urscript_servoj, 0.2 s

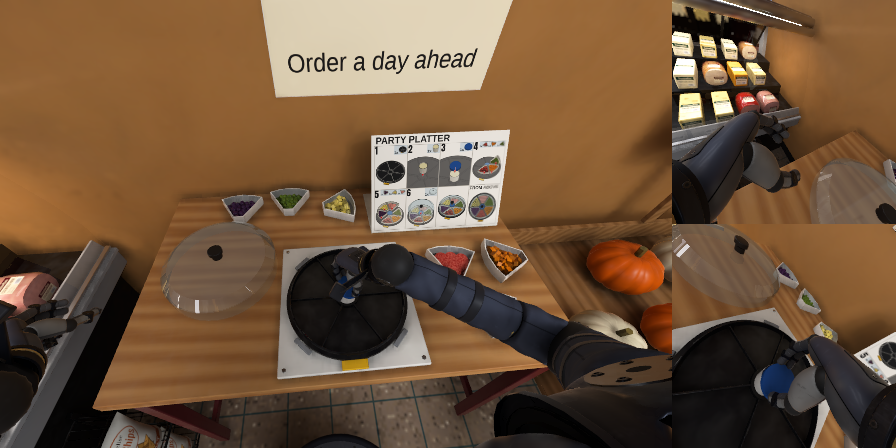R joints 16 40 -40 120 20 -71 36, 463 -157 942, 0 0 -100, 97 26 0, 44, tips 16 16 125, 24 74 125, 6 76 125, -10 43 56, -22 41 51. L joints -14 63 -9 127 0 -60 136, 498 372 1046, 70 -33 -64, -42 -91 0, 52, tips 15 -13 124, 24 -80 125, 6 -80 125, -10 -40 66, -22 -39 60. Torso joints 834. Base. Head -17 47. Camera 126 -24 1545, 65 -20 -73, -29 -96 0
servoj([0.2831, 0.6925, -0.7037, 2.0898, 0.3521, -1.2430, 0.6331]) # right
rq_move(139) # right
set_thumb([0.016, 0.016, 0.125]) # right
set_index([0.024, 0.074, 0.125]) # right
set_middle([0.006, 0.076, 0.125]) # right
set_ring([-0.010, 0.043, 0.056]) # right
set_little([-0.022, 0.041, 0.051]) # right
servoj([-0.2458, 1.0946, -0.1567, 2.2234, -0.0085, -1.0530, 2.3737]) # left
rq_move(117) # left
set_thumb([0.015, -0.013, 0.124]) # left
set_index([0.024, -0.080, 0.125]) # left
set_middle([0.006, -0.080, 0.125]) # left
set_ring([-0.010, -0.040, 0.066]) # left
set_little([-0.022, -0.039, 0.060]) # left
set_torso([0.834])
set_base([0.000, 0.000, 0.0000])
set_head([-0.2993, 0.8252])

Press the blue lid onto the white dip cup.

servoj([0.2876, 0.6761, -0.7119, 2.0593, 0.3429, -1.2267, 0.6260]) # right
rq_move(179) # right
set_thumb([0.021, 0.056, 0.111]) # right
set_index([0.021, 0.057, 0.121]) # right
set_middle([0.005, 0.059, 0.120]) # right
set_ring([-0.011, 0.042, 0.056]) # right
set_little([-0.021, 0.041, 0.051]) # right
servoj([-0.2466, 1.0948, -0.1561, 2.2235, -0.0086, -1.0528, 2.3740]) # left
set_index([0.024, -0.081, 0.125]) # left
set_middle([0.007, -0.081, 0.125]) # left
